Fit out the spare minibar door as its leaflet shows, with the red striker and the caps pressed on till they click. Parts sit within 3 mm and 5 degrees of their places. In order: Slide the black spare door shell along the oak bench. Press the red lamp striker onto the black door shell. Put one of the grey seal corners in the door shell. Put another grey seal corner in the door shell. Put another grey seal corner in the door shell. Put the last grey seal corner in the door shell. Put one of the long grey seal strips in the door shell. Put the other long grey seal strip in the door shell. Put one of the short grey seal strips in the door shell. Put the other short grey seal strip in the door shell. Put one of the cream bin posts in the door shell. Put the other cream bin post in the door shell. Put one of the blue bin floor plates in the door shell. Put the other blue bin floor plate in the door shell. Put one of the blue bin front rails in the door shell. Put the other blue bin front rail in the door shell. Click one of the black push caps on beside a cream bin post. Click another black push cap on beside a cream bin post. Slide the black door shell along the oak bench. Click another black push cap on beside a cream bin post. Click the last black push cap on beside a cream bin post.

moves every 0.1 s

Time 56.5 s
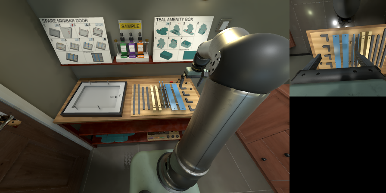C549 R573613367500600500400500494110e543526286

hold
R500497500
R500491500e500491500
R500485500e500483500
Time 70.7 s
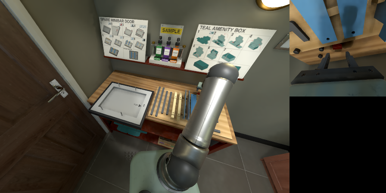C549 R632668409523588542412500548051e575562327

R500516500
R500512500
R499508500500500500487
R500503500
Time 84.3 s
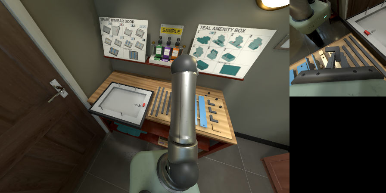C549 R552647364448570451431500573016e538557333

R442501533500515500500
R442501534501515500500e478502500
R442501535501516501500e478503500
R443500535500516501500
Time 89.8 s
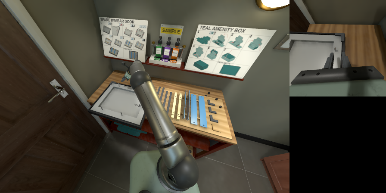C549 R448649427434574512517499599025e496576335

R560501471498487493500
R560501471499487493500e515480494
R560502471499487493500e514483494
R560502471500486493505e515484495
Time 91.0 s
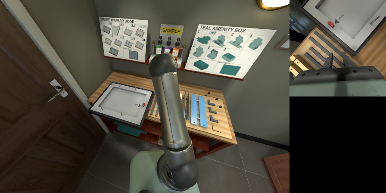C549 R528650389465592483454499589030e517553327

R562501473503484492500
R562501474504485493500
R562501474505485493500
R562500474505485493500e516491493
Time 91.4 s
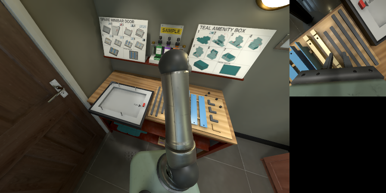C549 R558651376480597483433499574030e525547323

R561500475504485494500
R561501475505486495500
R560501474505486495500
R560500474505486495500
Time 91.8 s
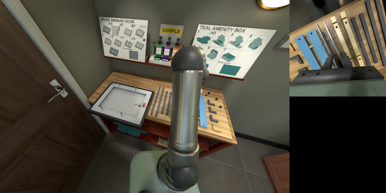C549 R585651364491599488418500557030e534544320

R559502475505487496500
R560503475505488496500e527499496
R559505475505489497500e529501498
R556508476505490497500e533503498
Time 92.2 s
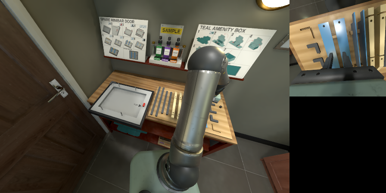C549 R612653353497600494409500541030e547543318

R552512478505491497500e533506499
R544515481504492498500
R534518486502494499500
R523519490502497499500
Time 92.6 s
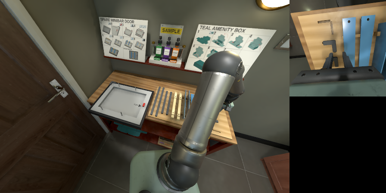C549 R629660346499600499405500531030e561547318

R512517494
R505513497
R501507500
R500502500
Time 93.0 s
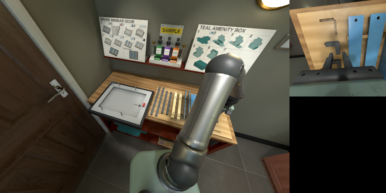C549 R632665344500600500405500531030e565550319

R500500500500499500500
hold
R500500500500500500500
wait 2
R500508500
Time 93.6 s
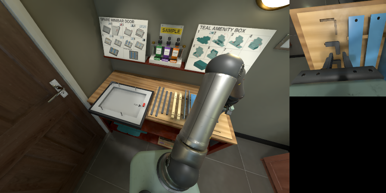C549 R632665345500600500405500531030e566550319

R500517500
R500519500
R499516500
R500511500
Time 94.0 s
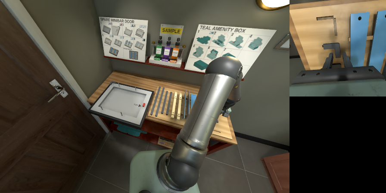C549 R631672345500600500405500531030e568553322

R500507500500500500493
R500504500
R500501500500500500477
hold
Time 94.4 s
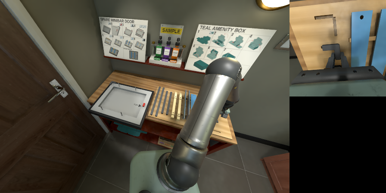C549 R631674345500600500405500531017e569554322

hold
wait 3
R500499500
R500494500
R499487500
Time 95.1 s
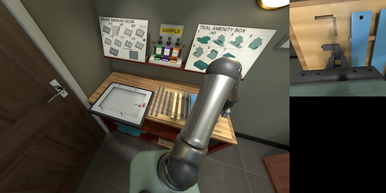C549 R631673345500600500405500531016e569553322

R497478500
R491471501
R476467502e472478487
R460466504e462474483
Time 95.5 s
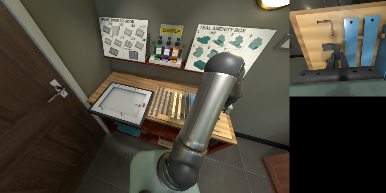C549 R626661345500600500405500531016e561546317

R447472505e459474479
R441480505
R438487505
R436491505
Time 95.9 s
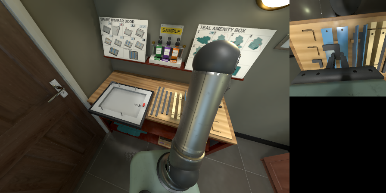C549 R601651347500600500405500531016e544535307

R436494505
R436496506
R435498506
R435499505
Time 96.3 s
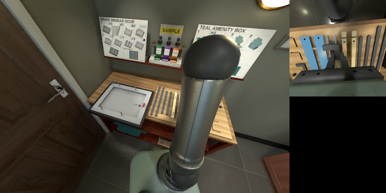C549 R572649350500600500405500531016e532530296

R436500505e479495484
R436500506
R435500506
R436500506
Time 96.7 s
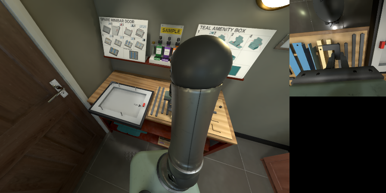C549 R543649352500600500405500531016e524528290

R436500506500499500500
R436500505
R436500505
R435500506
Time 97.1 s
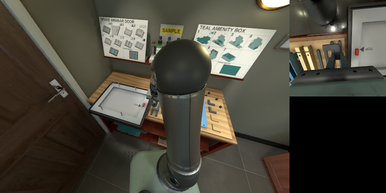C549 R518649354501600500405501530016e515529288

R435500506e472508500
R436500505e471510500
R436500505e471511502
R436500506e471513503
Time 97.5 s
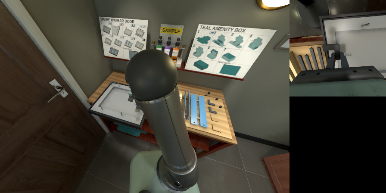C549 R485649357501600500405501530016e502534289

R436500506e470515503
R435500505e470517503
R436500505e470519504
R436500506e469521505
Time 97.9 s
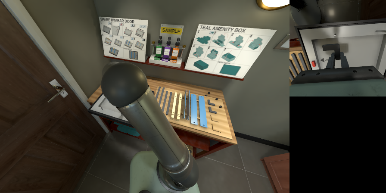C549 R457649360501600500405501530016e488542290

R436500506e469524506
R436500505e470527506
R436500505e470531508
R436501506e471534510
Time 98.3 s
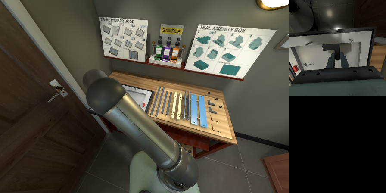C549 R428649362501600500405501530016e474554294

R436501506e472539513
R437503506e473546516
R444510506500499501500e476552518
R453517505e481553520
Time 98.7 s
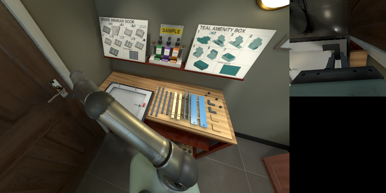C549 R400651364501600500404501529016e461575301

R467523504
R481526503
R491521502
R497514501
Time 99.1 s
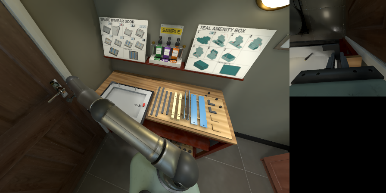C549 R390661365501600500404501529016e457591306

R500507501
hold
hold
hold
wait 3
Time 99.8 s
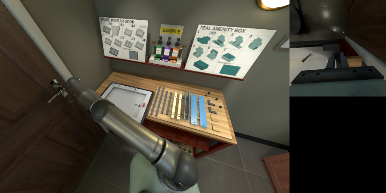C549 R390663365500600500404500529016e457592306

R503505499500501500500
R505508498500502500500
R503506499
R501503500500501500500
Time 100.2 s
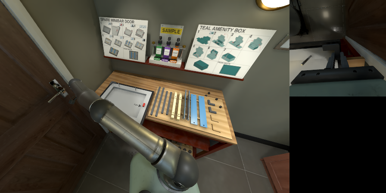C549 R391665365500600500405500531016e457590305

R500503500
R500502500
R500503500
R500504500
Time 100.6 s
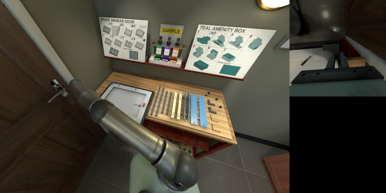C549 R391667365500600500405500531016e457591305

R500504500
R500503500
hold
hold
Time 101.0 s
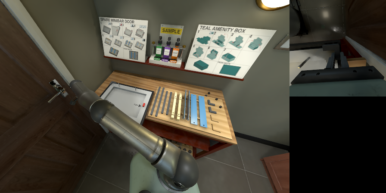C549 R391668365500600500405500531016e457591305

R500500500500500500510
R500500500500500500509
hold
hold
R500498500
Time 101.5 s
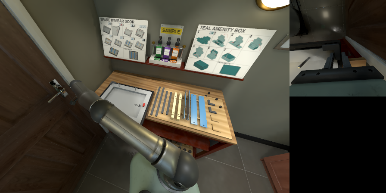C549 R391668365500600500405500531025e457591305

R502488499
R507477499
R523472500
R541473501
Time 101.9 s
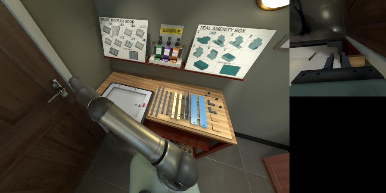C549 R394661365500600500405500531025e459582303

R555478500
R562485500
R565490500e527457486
R565493500
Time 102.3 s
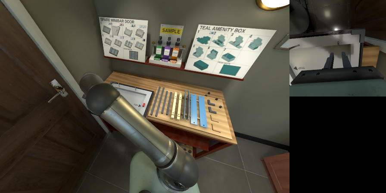C549 R423652365500600500405500531025e471559296

R565496500
R566498501
R566499500
R565499500500500499505
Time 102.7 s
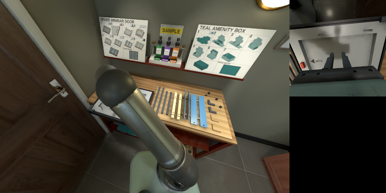C549 R448651365500600500405500531025e484546294

R565500500
R564500500
R564500500500500500500e526486499
R565500500
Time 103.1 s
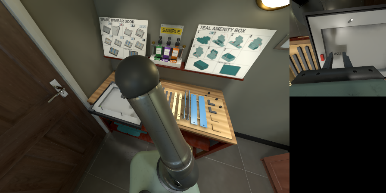C549 R481651365500600500405499531030e497538294

R565499500
R565499500
R564500500
R565500500
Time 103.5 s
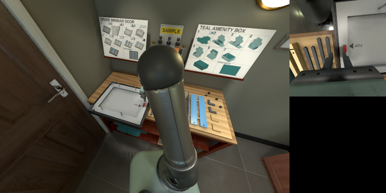C549 R510651365499600500405499531030e510533296

R566500500
R565500500
R565500500e518501510
R565500500
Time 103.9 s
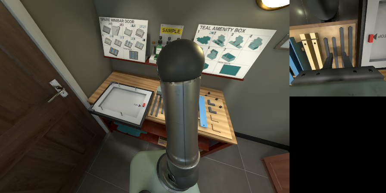C549 R539651364499600500405499531030e520533299

R564500500
R565500500
R565500500
R565500500
